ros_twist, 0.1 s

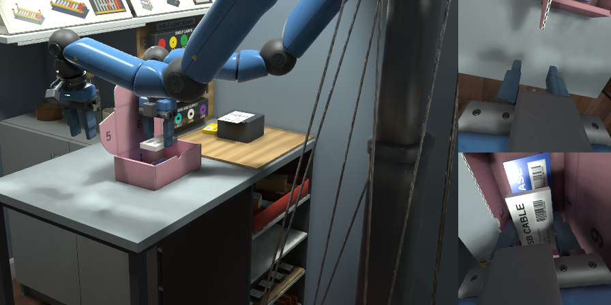R 537 44 100, 0 0 -100, 100 3 0, 54. L 596 264 170, -1 -16 -99, -100 -5 2, 41. Base. Camera -482 1263 627, 51 -79 -33, -84 -55 2

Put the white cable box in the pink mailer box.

right_twist: {linear: {x: 0.000, y: 0.000, z: 0.000}, angular: {x: 0.00, y: 0.00, z: 0.00}}
right_gripper: {position: 0.052}
left_twist: {linear: {x: 0.000, y: 0.000, z: 0.000}, angular: {x: 0.00, y: 0.00, z: 0.00}}
left_gripper: {position: 0.041}
cmd_vel: {linear: {x: 0.000, y: 0.000}, angular: {z: 0.00}}
